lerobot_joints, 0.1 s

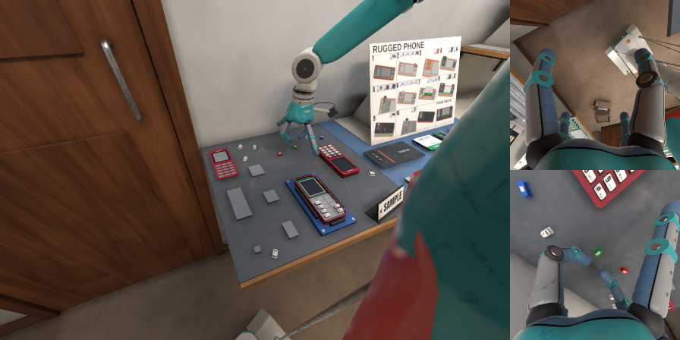R joints 51 73 -92 83 90 -46 -53, 398 -503 830, 0 1 -100, 29 96 1, 21, tips 0 -17 111, 96 0 109, 0 17 111, -95 0 110. L joints 85 54 -58 99 -81 104 -25, 452 200 1199, 0 0 -100, 0 -100 0, 126, tips 0 73 123, 73 0 123, 0 -73 123, -73 0 123. Torso joints 564. Base. Head -45 43. Camera 135 -59 1164, 52 -52 -68, -71 -71 0
{"right_j1.pos": 51.4, "right_j2.pos": 73.4, "right_j3.pos": -91.6, "right_j4.pos": 82.5, "right_j5.pos": 90.5, "right_j6.pos": -46.2, "right_j7.pos": -53.1, "right_grip.pos": 16, "right_thumb_x.pos": 0.0, "right_thumb_y.pos": -16.9, "right_thumb_z.pos": 111.4, "right_index_x.pos": 95.7, "right_index_y.pos": 0.0, "right_index_z.pos": 109.1, "right_middle_x.pos": 0.0, "right_middle_y.pos": 17.1, "right_middle_z.pos": 110.9, "right_ring_x.pos": -94.7, "right_ring_y.pos": 0.0, "right_ring_z.pos": 109.9, "left_j1.pos": 84.9, "left_j2.pos": 54.0, "left_j3.pos": -58.0, "left_j4.pos": 99.4, "left_j5.pos": -81.2, "left_j6.pos": 103.7, "left_j7.pos": -25.4, "left_grip.pos": 100, "left_thumb_x.pos": 0.0, "left_thumb_y.pos": 72.7, "left_thumb_z.pos": 123.1, "left_index_x.pos": 72.8, "left_index_y.pos": 0.0, "left_index_z.pos": 123.1, "left_middle_x.pos": 0.0, "left_middle_y.pos": -72.8, "left_middle_z.pos": 123.1, "left_ring_x.pos": -72.8, "left_ring_y.pos": 0.0, "left_ring_z.pos": 123.1, "t1.pos": 564.4, "forward.pos": 0.0, "left.pos": 0.0, "turn_left.pos": 0.0, "pan.pos": -44.9, "tilt.pos": 43.0}

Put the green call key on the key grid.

{"right_j1.pos": 50.9, "right_j2.pos": 72.9, "right_j3.pos": -91.7, "right_j4.pos": 82.4, "right_j5.pos": 90.0, "right_j6.pos": -45.6, "right_j7.pos": -52.7, "right_grip.pos": 15, "right_thumb_x.pos": 0.0, "right_thumb_y.pos": -15.9, "right_thumb_z.pos": 111.4, "right_index_x.pos": 96.8, "right_index_y.pos": 0.0, "right_index_z.pos": 108.4, "right_middle_x.pos": 0.0, "right_middle_y.pos": 16.1, "right_middle_z.pos": 110.9, "right_ring_x.pos": -96.5, "right_ring_y.pos": 0.0, "right_ring_z.pos": 108.2, "left_j1.pos": 84.9, "left_j2.pos": 54.0, "left_j3.pos": -58.0, "left_j4.pos": 99.4, "left_j5.pos": -81.2, "left_j6.pos": 103.7, "left_j7.pos": -25.3, "left_grip.pos": 100, "left_thumb_x.pos": 0.0, "left_thumb_y.pos": 72.7, "left_thumb_z.pos": 123.1, "left_index_x.pos": 72.8, "left_index_y.pos": 0.0, "left_index_z.pos": 123.1, "left_middle_x.pos": 0.0, "left_middle_y.pos": -72.8, "left_middle_z.pos": 123.1, "left_ring_x.pos": -72.8, "left_ring_y.pos": 0.0, "left_ring_z.pos": 123.1, "t1.pos": 564.4, "forward.pos": 0.1, "left.pos": 0.0, "turn_left.pos": 0.0, "pan.pos": -44.9, "tilt.pos": 43.0}
